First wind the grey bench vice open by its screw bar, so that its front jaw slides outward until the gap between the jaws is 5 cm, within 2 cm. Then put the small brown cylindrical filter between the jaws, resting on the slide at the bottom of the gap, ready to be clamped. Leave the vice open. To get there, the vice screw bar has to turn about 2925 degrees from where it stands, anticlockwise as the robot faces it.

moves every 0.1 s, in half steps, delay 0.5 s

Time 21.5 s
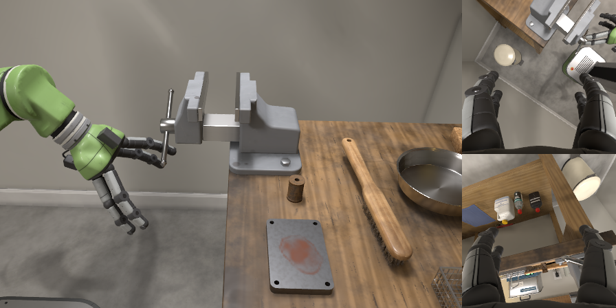C536 R465613378567574499521482596126t518426647i518574647m482582643r482426647e372567322 L490541457512598482417501445126t518574647i518426647m482426647r482574647e418512440

R489496604m500515496 L495498504
R492536594m500520494
R496572571m500525492 L498500499
R497602537m500529491
R496612502m500527490
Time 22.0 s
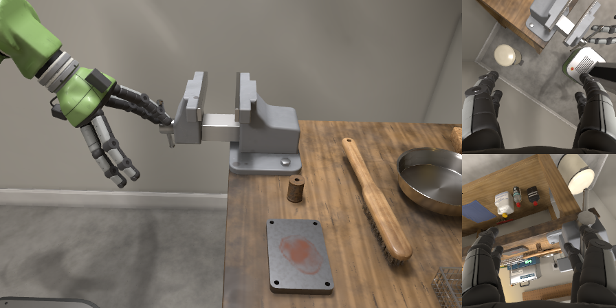C536 R465591385567574498524481595126t518426647i518574647m482553653r482426647e375563326 L490541456512598483417501445126t518574647i518426647m482426647r482574647e418512440

R500604463m500519492
R501580429m500507496
R500548403m500498501
R501514390m500488507 L495496493
R502472393m500479513 L498496492
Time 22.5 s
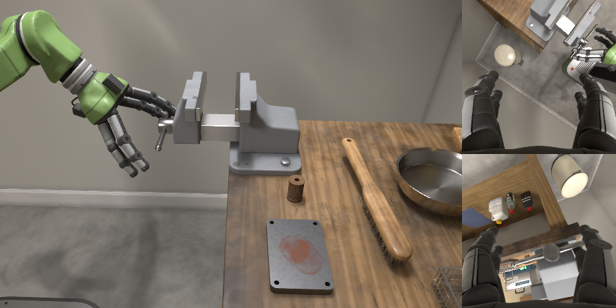C536 R464605402568573498526479594126t518426647i518574647m482574647r482426647e382564338 L490541456512598483417501445126t518574647i518426647m482426647r482574647e418512440

R503434410m500471517
R506402441m500466518
R506388478m500465516
R506390522m500472511
R496410563m500486504 L499502502
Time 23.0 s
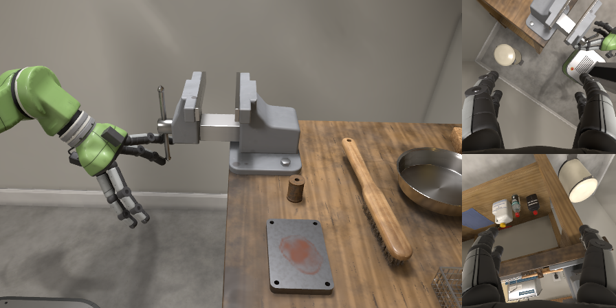C536 R464618384567574499522481596126t518426647i518574647m482600631r482426647e375567326 L490541458512598482417501445126t518574647i518426647m482426647r482574647e418512440

R491442592m500496501
R490474605m500506499
R490516602m500514497 L494498506
R492552586m500522495
R495586557m500527493
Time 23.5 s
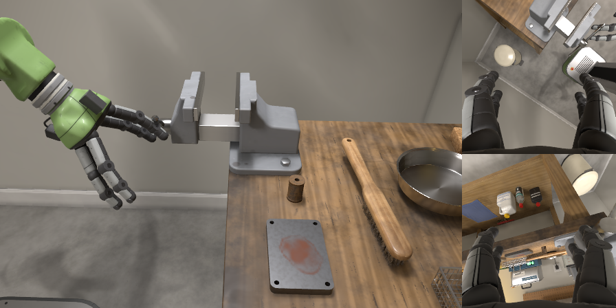C536 R464595378567574499522482596126t518426647i518574647m482558651r482426647e371563320 L491541456512598483417501445126t518574647i518426647m482426647r482574647e418512440

R497606526m500531491
R497604498m500529490
R500576479m500518492 L498498499
R499536481
Rm500501499 L496496495
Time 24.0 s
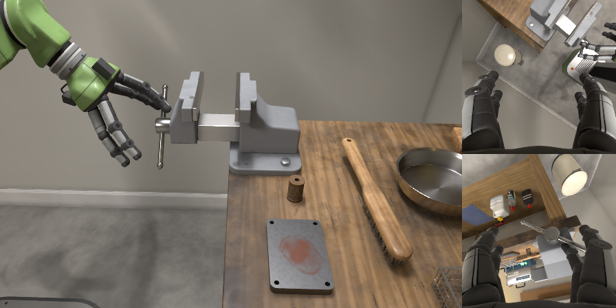C536 R463596400568573498526479594126t518426647i518574647m482552653r482426647e381562336 L490541457512598483417501445126t518574647i518426647m482426647r482574647e418512440

R497500494m500496502
Rm500493503
R495498497m500490505 L498500499
R485496498m500488506
R471488497m500487506
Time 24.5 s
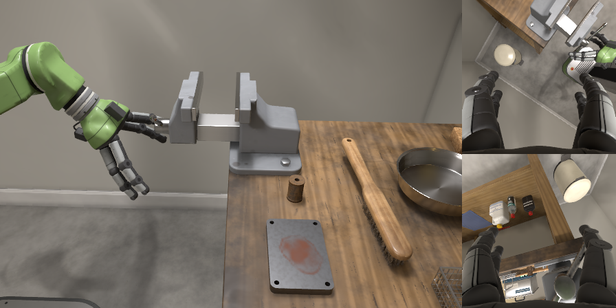C536 R463615400567574498524480595126t518426647i518574647m482587641r482426647e380565335 L490541457512598482417501445126t518574647i518426647m482426647r482574647e418512440

R455474495m500487506 L498496496
R450454487504500500500m500488505
R469426478512504503500m500495502
R490406469518506506500t500504500i500496500m500497500r500504500
R500396463520508505500t500509500i500491500m500494499r500509500
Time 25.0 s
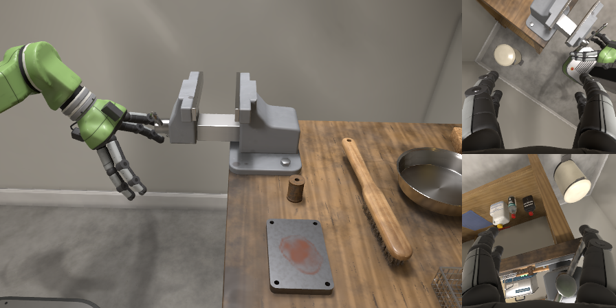C536 R461614400567574498524480595126t518426647i518574647m482582643r482426647e380565334 L490542457512598482417501445126t518574647i518426647m482426647r482574647e418512440

R504394461520508505500t500512500i500489500m500491499r500512500 L498500499
R504394461520508505500t500510500i500490500m500491499r500511500
R504394461519508507500t500508499i500490499m500490499r500511499
R505394459519508507500t500506500i500490500m500490500r500511500
R512398456519510507500t500505500i500489500m500489500r500511500
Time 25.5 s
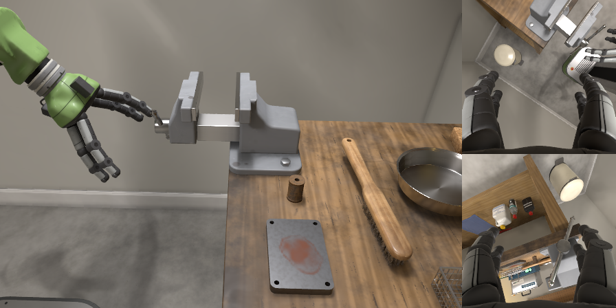C536 R453597395565576504527472592126t518428647i518571647m482569648r482429647e375563327 L490541457512598483417501445126t518574647i518426647m482426647r482574647e418512440

R526408450519510507500t500506500i500488500m500488500r500512500
R544422444519508507500t500507500i500489500m500489500r500512500
R566450441518508508500t500508500i500489500m500489500r500512500
R582480441518508508500t500508500i500488500m500488500r500512500
R588510447518508508500t500509500i500488500m500488500r500512500
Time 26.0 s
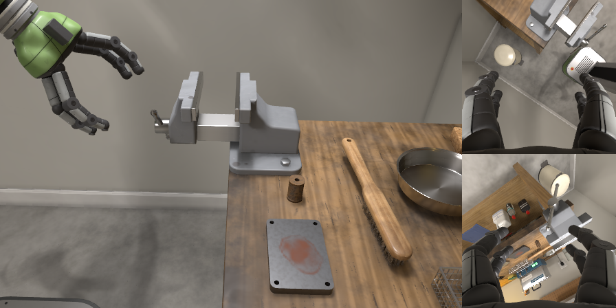C536 R455570385562578514535457583096t518443647i518555647m482554647r482446647e373557323 L490541457512598483417501445126t518574647i518426647m482426647r482574647e418512440

R590530452518508508500t500509500i500488500m500488500r500512500
R589542457518508508500t500509500i500488500m500489500r500511500
R589544457518510508500t500512500i500494500m500494500r500505500
R588546459518510508500t500512500i500494500m500495500r500504500e564508497
R588548459518508508500t500512500
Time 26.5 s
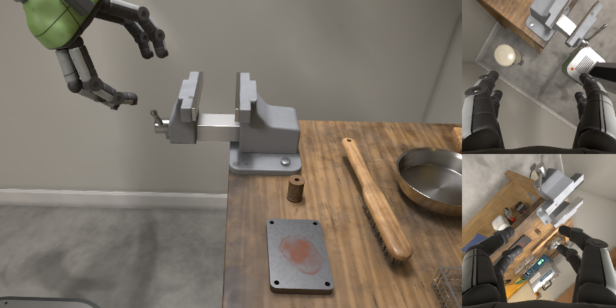C536 R471556371557579523545447572068t518454647i518538647m482537647r482464647e379552326 L490541457512598483417501445126t518574647i518426647m482426647r482574647e418512440

R589550461517508510500t500505498i500488497m500489497r500511497
R584550470516508509500t500500499i500499500m500499500r500501500
R574556487510506506500t500501500
R562560505506504501500t500502501
R544558523
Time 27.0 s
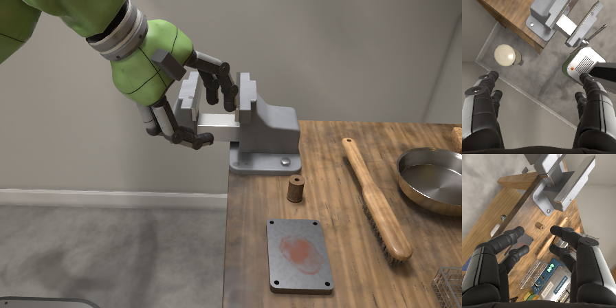C536 R495567360551579533555440558039t518471647i518526647m482525647r482475647e393552327 L490542457512598483417501445126t518574647i518426647m482426647r482574647e418512440

R527552534i500501500
R514538531498500499500
R506526522
R501512510
hold
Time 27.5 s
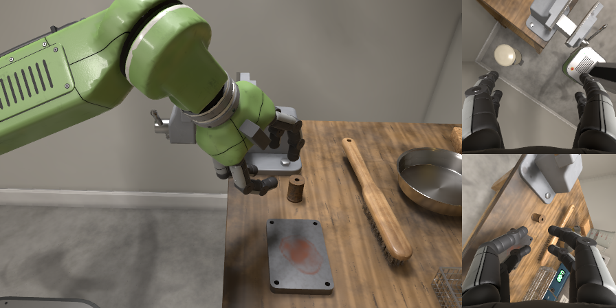C536 R516582356548579539562438549032t518475646i518523647m482523647r482477647e410551326 L490541457512598483417501445126t518574647i518426647m482426647r482574647e418512440

hold
hold
hold
R497500501
R498500503
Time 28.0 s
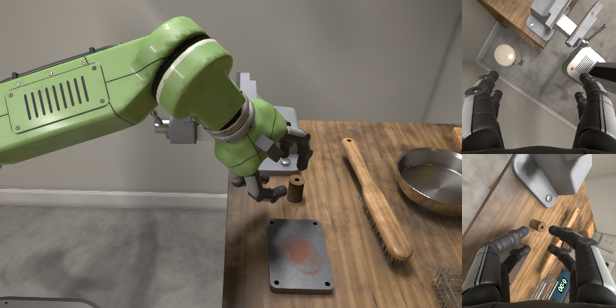C536 R519589361548579539561438549031t518476646i518524647m482523647r482477647e413552328 L490541457512598483417501445126t518574647i518426647m482426647r482574647e418512440

R498500503
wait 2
R501506503
R506514506
R514524512
R521530516
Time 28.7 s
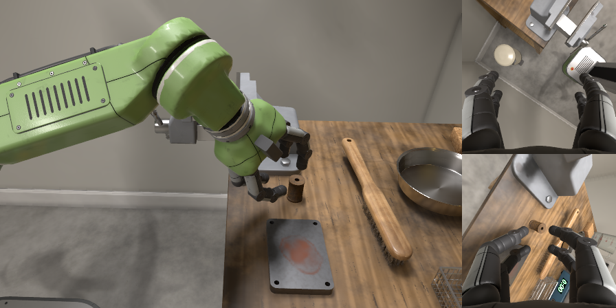C536 R519589362548579538561438549031t518476646i518524647m482523647r482477647e413552328 L490541457512598483417501445126t518574647i518426647m482426647r482574647e418512440

R521534516
R518530513
R513524510
R509518508
R506512506
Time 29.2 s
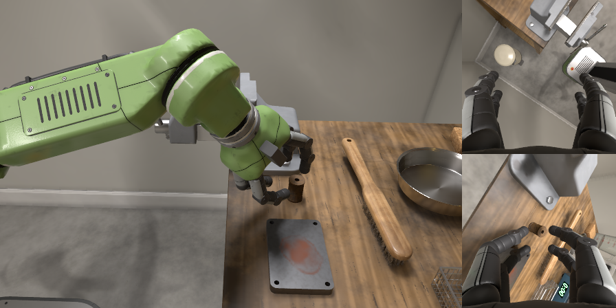C536 R521593364548579539561438549031t518476646i518524647m482523647r482477647e415553329 L490541457512598483417501445126t518574647i518426647m482426647r482574647e418512440

R502506504
hold
R498500499
hold
Rt500505500i500494500m500494500r500505500
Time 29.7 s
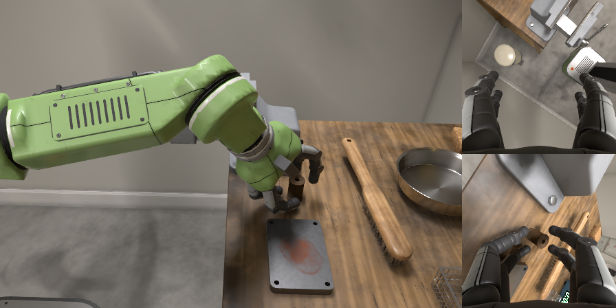C536 R526601368548579539561438550031t518476646i518524647m482524647r482477647e419552331 L490541457512598483417501445126t518574647i518426647m482426647r482574647e418512440

hold
Rr500505500
Rt500505500i500494500m500494500r500505500
Ri500494500m500494500r500505500
Rt500505500i500494500m500494500r500505500
Rt500505500i500494500m500494500r500505500
